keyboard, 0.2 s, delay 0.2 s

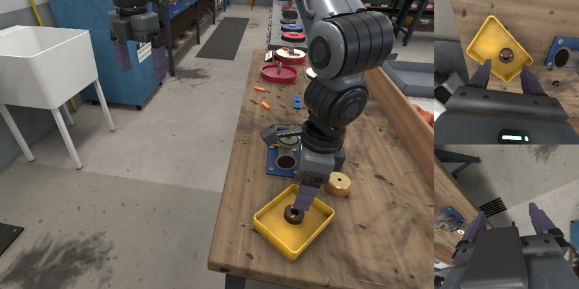R -174 234 570, 0 100 0, -90 0 43, 94. L 179 387 333, 0 100 0, 27 0 96, 64. Base. Camera 483, 1 63 78, 100 -1 0

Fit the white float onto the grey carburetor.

L> d9 r25 w28 q9
